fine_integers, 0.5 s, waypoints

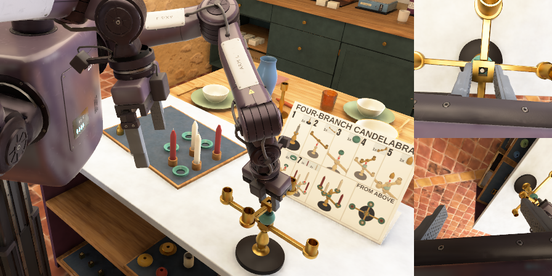R 299 -116 494, 20 0 -98, 0 100 0, 110. L 538 129 194, 20 27 -94, 81 -58 0, 30. Base. Camera 446 -691 866, -8 85 -52, 99 13 6
29851,-11625,49427,-8,29452,-25,11000,53781,12903,19445,-26260,-13446,-4589,2983,0,0,0

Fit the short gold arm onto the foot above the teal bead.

29790,-11664,49438,-9,29449,-41,11000,53708,12944,18394,-26282,-13458,-4647,0,3,1,-1
